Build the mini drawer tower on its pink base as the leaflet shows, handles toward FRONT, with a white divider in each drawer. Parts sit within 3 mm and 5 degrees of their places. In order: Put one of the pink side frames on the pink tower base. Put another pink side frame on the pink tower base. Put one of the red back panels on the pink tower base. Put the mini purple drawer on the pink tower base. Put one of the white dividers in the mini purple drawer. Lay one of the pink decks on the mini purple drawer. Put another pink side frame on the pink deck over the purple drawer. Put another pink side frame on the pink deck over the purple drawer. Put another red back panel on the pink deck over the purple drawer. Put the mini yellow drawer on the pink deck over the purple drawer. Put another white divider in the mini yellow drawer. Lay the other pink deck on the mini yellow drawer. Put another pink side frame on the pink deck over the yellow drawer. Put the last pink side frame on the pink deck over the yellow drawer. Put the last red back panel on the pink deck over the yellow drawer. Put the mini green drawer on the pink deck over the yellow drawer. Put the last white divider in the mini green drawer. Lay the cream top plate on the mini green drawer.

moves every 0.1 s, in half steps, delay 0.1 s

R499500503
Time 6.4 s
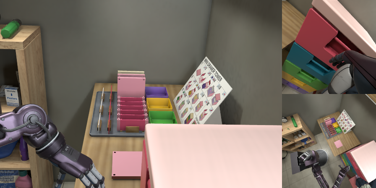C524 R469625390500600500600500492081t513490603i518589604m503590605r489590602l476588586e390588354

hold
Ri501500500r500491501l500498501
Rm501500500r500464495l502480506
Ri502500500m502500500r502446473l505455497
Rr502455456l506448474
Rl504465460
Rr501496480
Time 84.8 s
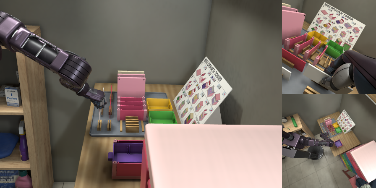C524 R462659559512596527599486505000t513531604i520543606m506543606r492535549l482534545e450591488

Re481524482
Re478528479
Re476530480
Re474532479
Re470536480
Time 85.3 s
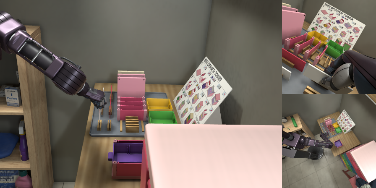C524 R462659559512596527599486505000t513531604i520543606m506543606r492535549l482534545e446597484

Re465540480
Re460546482
Re454550483
Re446554486
Rt502509498m499496498r499501499l500501499e440556491
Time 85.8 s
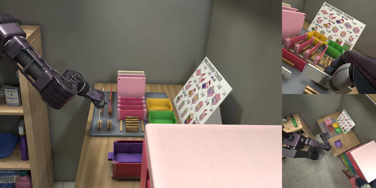C524 R462659559512596527599486505000t513531604i520543606m506543606r492535549l482534545e437607480

Re436560497
Re444550500
hold
hold
hold
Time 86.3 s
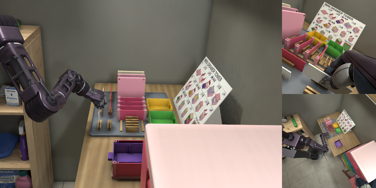C524 R462659559512596527599486505000t513531605i520543606m505543606r491536548l482535544e424619479

hold
R501474493
R509452479
R528458443498502501500
R546478409498504501500
R554492391498504501500
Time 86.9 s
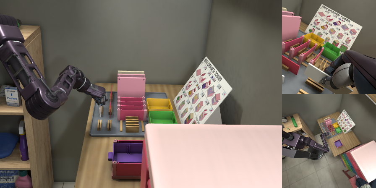C524 R465653554512596526599486504000t513531605i520543606m505543606r491536548l482535544e426613473

R555496388496504502500
R557498387
R559500386496504500500e457460449
R558500385e443492461
R558500385497504499500e439514474
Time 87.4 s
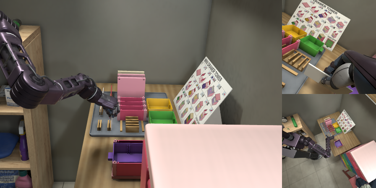C524 R480652525512596524599488502000t513531605i520543606m505543606r491536548l482535544e421595455

R558498385496506502500e450520484
R557502387e465522493
R548514402497504499500e477528503
R538526421e490524508
R523530456497502499500e500516511
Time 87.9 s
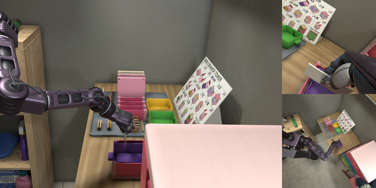C524 R495653496512597522599489499000t513531605i520543606m505543606r491536548l482535544e410599451

R507528486
R501516502t502510496m500497498
hold
hold
hold
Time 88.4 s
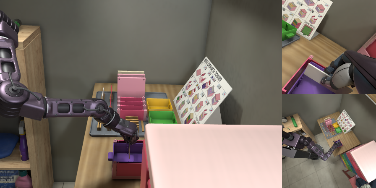C524 R498658490512597521599488498000t513532605i520543606m505543605r491536548l482535544e410601453

hold
hold
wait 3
R497504503502496504500
R497510503504494505500
R499510503
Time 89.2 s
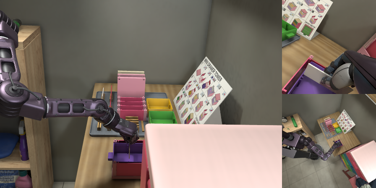C524 R497659490511597522599489499000t513532604i520543606m505543605r491536548l482535544e411601453

R499506503
R500506504
R499508503
R499510503
R499512503
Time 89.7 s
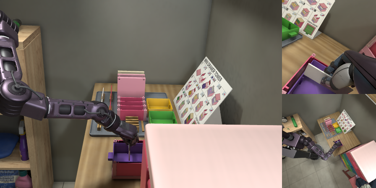C524 R497661490510597523600490500000t513532604i520543606m505543605r491536548l482535544e412600453

R499514503
R499514503
R499508503
hold
hold
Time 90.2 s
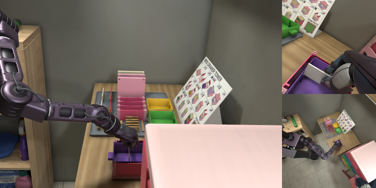C524 R498664490510597524600490500000t513532604i520543606m505544605r491536548l482535544e412602454

hold
R499506503
R499516503
R499524503500498500500
R501526502
R500526500
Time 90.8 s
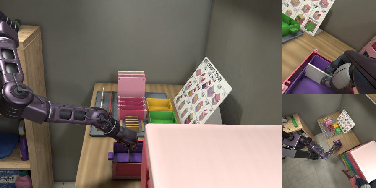C524 R497667490509597524600490501000t513532604i520543606m505544605r491536548l482535544e412603455

R498520501
R499512503
hold
hold
hold
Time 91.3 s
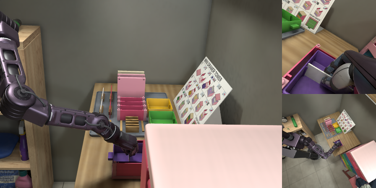C524 R498672490509597524600490501000t513532604i520543606m505543605r491536548l482535544e413605457

R499500503t501505498i499498499m500499499
Rt501500500i500501500m500499500
R499496503t500498500i500502500m500502500
R499484503t500496500i500504500m500504500
R499462503t500490500i500512500m500512500r500500501l500500501
R498446501t500486500i500515500m500515500r500500503l500498502
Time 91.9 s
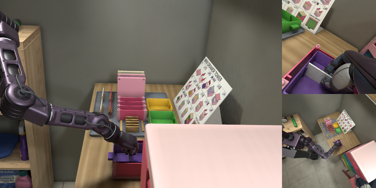C524 R498671490509597524600490501003t513530604i520545606m505545605r491536548l482535544e413605456

R499442503t499491500l501498503
R499448503t499496500m500506500r500499505l501499504
R499468503
Rr500499503
Rr500499502l500500501
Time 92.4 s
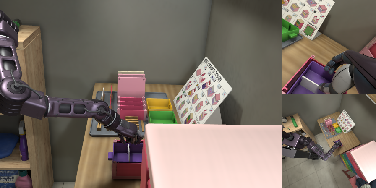C524 R497659490509597524600490501029t513518605i520560606m505560605r491535553l482533548e412599452

Rl500500502
hold
B500501505
B498503518
B497506535
B495508550
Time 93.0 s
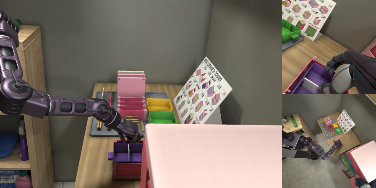C524 R498659494509597524599490503029t512518605i520560606m505560605r491534555l482533550e413599454

B494509558
B495510558
B496509551
B496506538
B498503519
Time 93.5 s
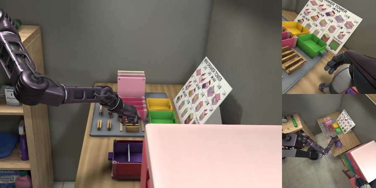C524 R495659527504597525597490523029t512518605i520560606m505560605r491534555l482533550e420599471

hold
hold
hold
hold
R497468503
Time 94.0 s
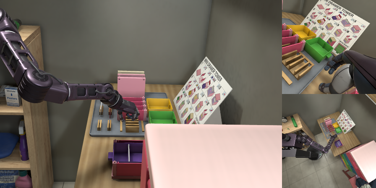C524 R495659532503597525596490526029t512518605i520560606m505560605r491534555l482533550e421599474

R497434503499500498500e492496490
R496402512498498494500e481518495
R492388523494494485500e482528503
R485418547485486469500e489528511
R477462570479480455500
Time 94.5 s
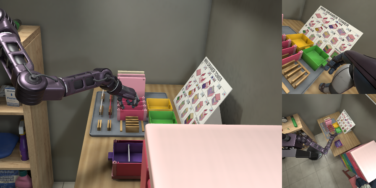C524 R494641534507597524595486528029t512519605i520560606m505560605r491534555l482533550e418601472

R473492585476476447500
R471500592476476443500
R469502597474476444500
R468502600472476444500
R469502606469474446500
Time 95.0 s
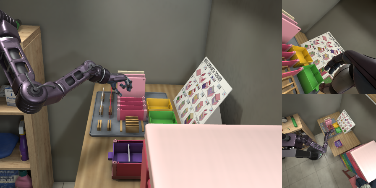C524 R489636554547588509574456551029t512519605i520560606m505560605r491534555l482533550e415614481

R468504611468474449500
R468504615465474452500
R467504618462474455500
R467504622454474458500
R468504620452474464500
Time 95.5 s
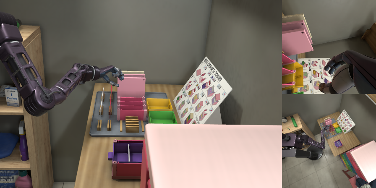C524 R482636582580561501537450579029t512519605i520560606m505560605r491534555l482533550e416625499

R471502616449472471500
R472506609447470477500
R473520602447470481500
R476542593451472486500
R486580560466482492500
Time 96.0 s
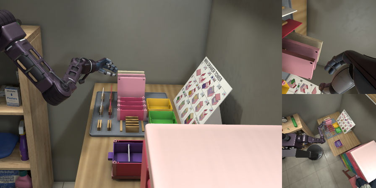C524 R475638611593537501505485599029t512519605i520560606m505560605r491534555l482533550e426624521

R492610527484490498500e476520532
R495606504
R498580494
R498544494
hold
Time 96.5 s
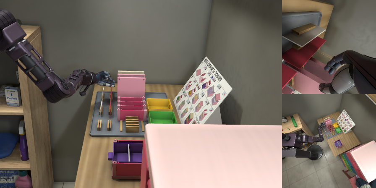C524 R473660619594534504496500600029t512519605i520560606m505560605r491534555l482533550e421628530

hold
hold
hold
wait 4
R513502499
R523506499
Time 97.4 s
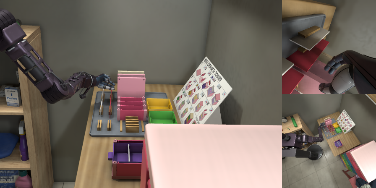C524 R473662619594534504496500600029t512519605i520560606m505560605r491534555l482533550e421629531

R530510498
R528510499
R519504499
hold
hold
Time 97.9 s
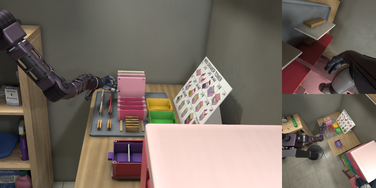C524 R479664619594534504496500600029t512519605i520560606m505560605r491534555l482533550e422628532

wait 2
Rt500506500i500493500m500495500
hold
Ri500492499m500495500
Rt500505500i500492499m500495500
Rt500505500i500493500m500495500
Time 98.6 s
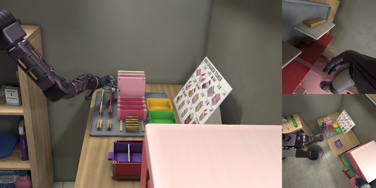C524 R479664619594534504496500600018t513524605i520553606m505555605r491534555l482533550e422628532

Rm500495500
Rt500501500i499499500m500494500
Ri499500499m500495500
Rm500494500
Rt500507498i500495499m500498499
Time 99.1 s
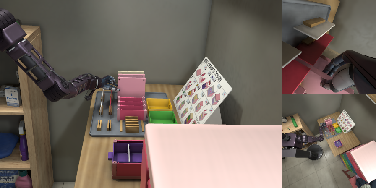C524 R479664619594534504496500600010t512526605i520549606m506548606r491534555l482533550e422628532

Rt501514496i499492498m499496497r500500498l500500498
Rt502520493i498490497m499493495
R500496500501500502500t502520492i498490496m499492495r500500497l501500498
R502478499499500509500t502520493l501501498
R504456500499500518500t502519493i498489496r500500498
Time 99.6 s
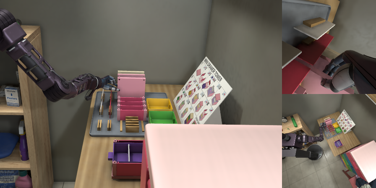C524 R479664619594535504496500600007t513528604i520547606m505547605r491534553l482533548e422628532

R511436500499500529500r500500498l500500498
R520428500498500536500r500500498l500500498
R529432501497500540500
R535444501498500542500r500500498l500500498
R535458501498500542500
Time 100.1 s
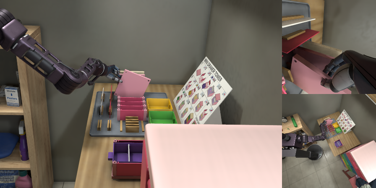C524 R483650619582557503496501600007t513528605i521547606m505547605r491534550l482534546e436615530

R535468501498500542500
R536468502499500548500r500501498l500501498
R538458502499500550500
R524444501500500537500
R504442500
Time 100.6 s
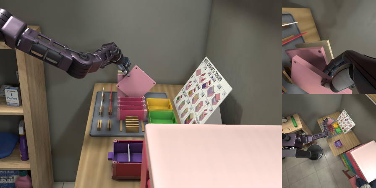C524 R493641619553585501496501600007t513528605i521547606m505547605r492534548l482534543e445600535

R497460499
R497482497m500493497r500501500
R496496500
hold
hold
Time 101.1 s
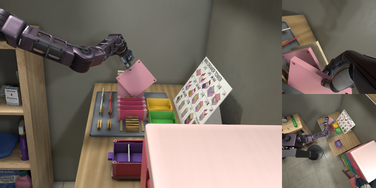C524 R494634619547588502496501600007t512528604i521547606m506548605r492535547l481535543e447596536

hold
hold
R496498500
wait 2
Rt504519493i497489495m499492496r500501499
hold
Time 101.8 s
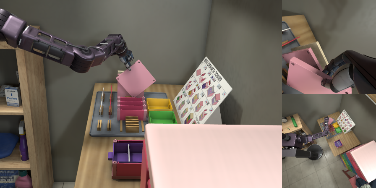C524 R493634619547588502496501600007t512528604i521547606m506548606r492535547l481535543e447597536

hold
R496468495499500498500
R496440486498498494500
R492432449490494482500
R485448408481490471500
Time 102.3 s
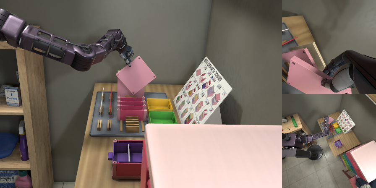C524 R493627618549587501495502600007t512528605i520546605m506548605r492536547l481535543e448594534

R483470377471488462500
R481490367465488458500
R480502365461488460500
R479504368459490463500
R481504367453492465500
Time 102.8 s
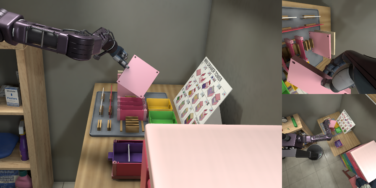C524 R491621586576564487490531595007t512528605i520546605m506548605r492536547l481535543e451576508

R481504367450494469500e482384468
R483504366447494472500e479404476
R486504363446496475500
R486504363444496480500
R485504361443496483500
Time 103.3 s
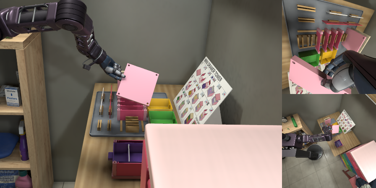C524 R487622551590533471498569572007t512527605i520546605m506548605r492536547l481535543e447548499

R486502363443494487500
R486502363444494491500
R486502363446492496500
R486502358448490500500t505519493
R487508360452488505500
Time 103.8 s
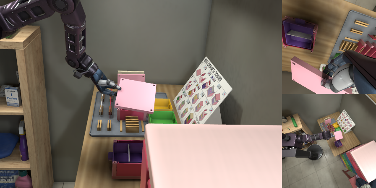C524 R485622516594510468501595532007t512527605i520546605m506547605r492536547l481535543e442534500

R486522367457488507500
R488558399468492507500
R492598434478496505500
R497624471490498502500
R496630491
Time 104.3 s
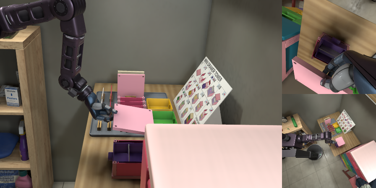C524 R483636491596506474495600504007t513527605i520546605m506547605r492536547l481535543e445540500

R494608502
R495576504
R495540504
R497514503
Rt503520493m499494498
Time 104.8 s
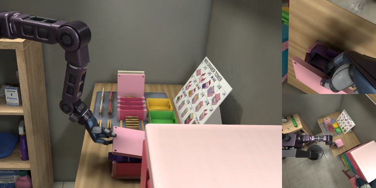C524 R482657490596506474495600504007t513527605i520546605m506547605r492536547l481535543e448564498

hold
hold
hold
hold
R502500504
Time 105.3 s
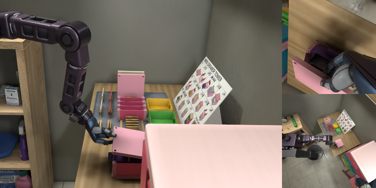C524 R482657490596506474495600504007t513527605i520546605m505547605r492536547l481535543e448564498

hold
hold
hold
R499506503495500498500
R499514503491500495500
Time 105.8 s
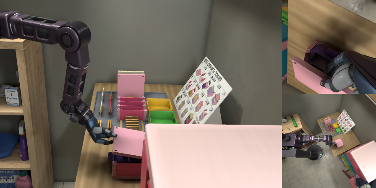C524 R483657491596506474495600504007t513527605i520546605m505547605r492536547l481535543e448565498

R499518503491500495500
R499518503491500495500
R497510503494498496500
hold
R498498501
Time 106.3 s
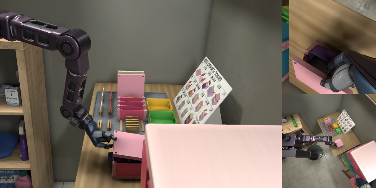C524 R483661491597501474498600497007t513527605i520546605m505547605r492536547l481535543e448571498

hold
hold
hold
R499500503497502499500
R501500502
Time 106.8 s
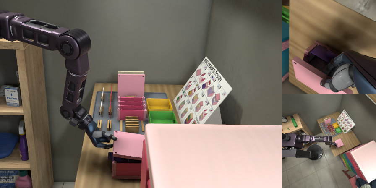C524 R483661491597501475498600497007t513527605i520546605m505547605r492536547l481535543e448571498

R501502502
R499504503
R497506503t502520492i497489495m500495498
R496506502
R496506502
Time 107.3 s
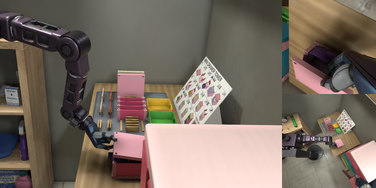C524 R483662491597501474498600496007t512527605i519546605m505547605r492536547l481535543e448573498

hold
R498502501
R498500501500500500500
R501500502
hold
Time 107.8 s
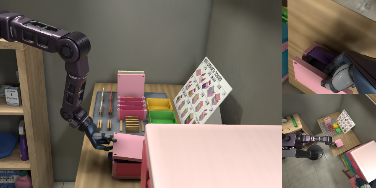C524 R483663491597501474498600496007t512527605i518546605m505547605r492536547l481535543e448574498

R501498502500500500500
hold
hold
R501500502t501510497i500494498m500498499
R499502503t500499500i500499500m500499500
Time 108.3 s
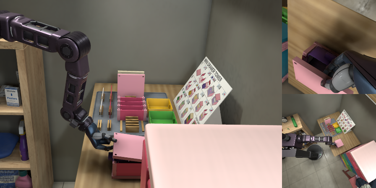C524 R483663491597501474498600497007t512527605i518546605m505547605r492536547l481535543e448573498

R494504502t500498500i500502500m500502500
R489506500t500497500i499505500m500505500
R485508500t500498499i500505500
R481510501i500504500
R481508501t500500499m500504501
